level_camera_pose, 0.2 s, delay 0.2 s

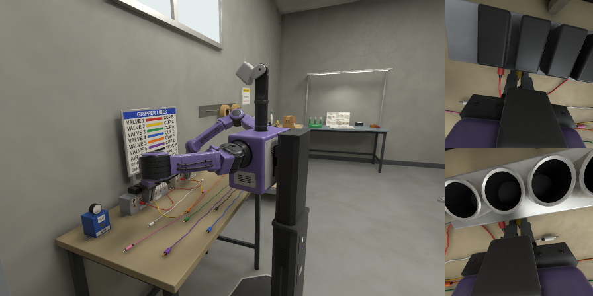R -234 473 1312, -25 96 11, 41 0 91, 12. L -374 472 1001, -24 96 11, 41 0 91, 12. Base. Camera 521, 0 22 98, 100 2 0
R442618578475596511541500591012 L407618500476596511541500591012 B500500500

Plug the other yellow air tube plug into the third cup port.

R442618578475596511541500591000 L407618500475596511541500591000
